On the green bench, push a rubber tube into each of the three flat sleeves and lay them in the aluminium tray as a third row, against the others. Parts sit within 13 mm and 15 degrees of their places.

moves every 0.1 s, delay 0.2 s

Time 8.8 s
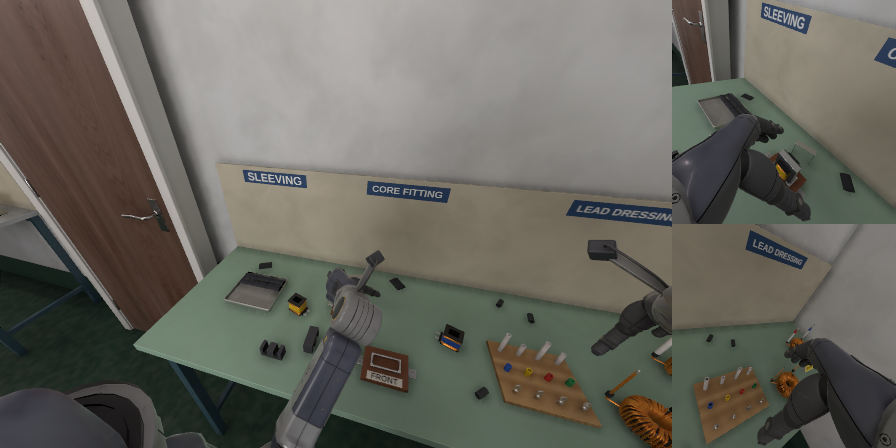C531 R622596313503598518591489541096t515488623i521606624m504606625r487607622l472604602e629576230 L515618365550565558576500435096t515512623i521394624m504394625r487393622l472396602e474642278 E521531

B539509517
B532508515
B526506512
B519505508
B512503505
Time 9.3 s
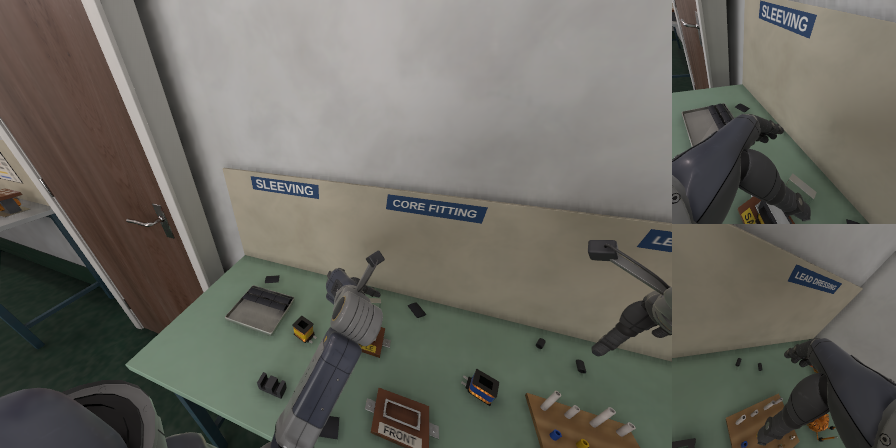C531 R622596313503598518591490541096t515488623i521606624m504606625r487607622l472604602e628576225 L515618365550565558576500435096t515512623i521394624m504394625r487393622l472396602e474642275 E521531

hold
hold
hold
hold
hold
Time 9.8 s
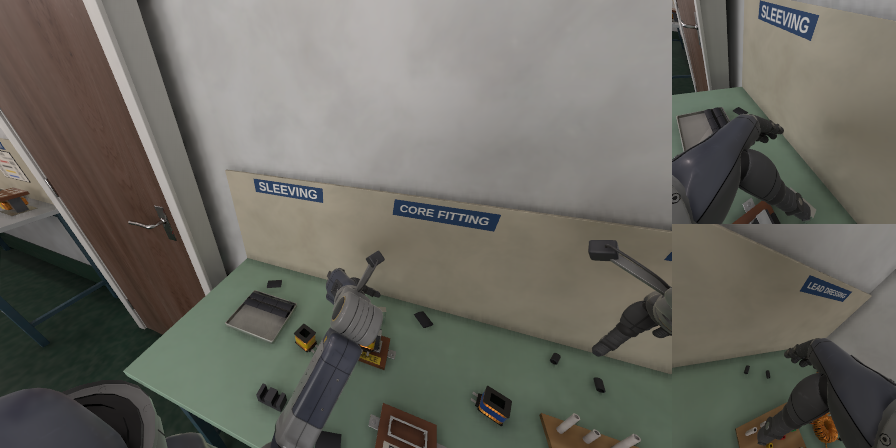C531 R622596313503598518591489541096t515488623i521606624m504606625r487607622l472604602e629576226 L515618365550565558576500435096t515512623i521394624m504394625r487393622l472396602e474642276 E521531

hold
hold
hold
hold
E494509
